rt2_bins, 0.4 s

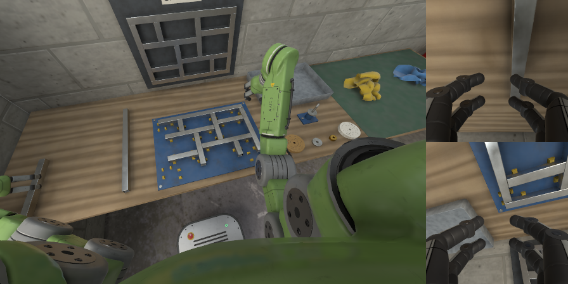R 585 -333 181, 44 -13 -89, 27 96 0, 35, tips 18 -25 146, 18 26 146, -18 25 146, -18 -25 146. L 464 615 68, 39 -5 -92, 11 99 -1, 35, tips 18 25 146, 18 -25 147, -18 -25 147, -18 26 147. Base. Camera 126 -16 663, 49 -13 -86, -25 -97 1

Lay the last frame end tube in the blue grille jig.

0 128 128 128 128 128 128 186 128 128 128 128 128 128 128 128 128 128 128 128 127 153 127 127 128 143 185 128 128 128 128 128 128 128 128 128 128 128 128 128 128 128
